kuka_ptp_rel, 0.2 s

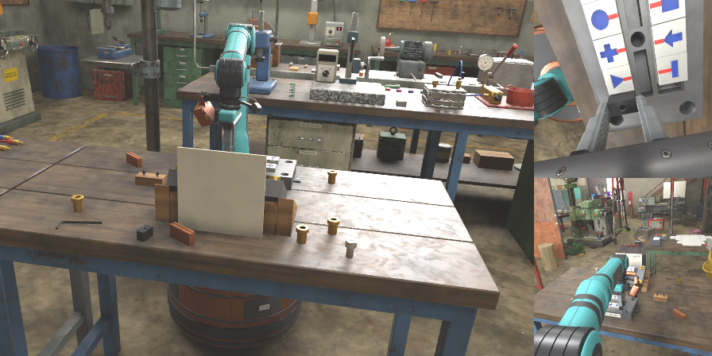R joints -20 -22 121 0 83 99, 400 127 81, -5 -1 -100, 98 20 -5, 35. Base. Camera 1677 691 524, -88 -30 -36, -34 94 5

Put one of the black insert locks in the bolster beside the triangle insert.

PTP_REL {A1 -0.13, A2 0.74, A3 0.17, A4 -0.09, A5 0.53, A6 0.17}
GRIP(25.3)
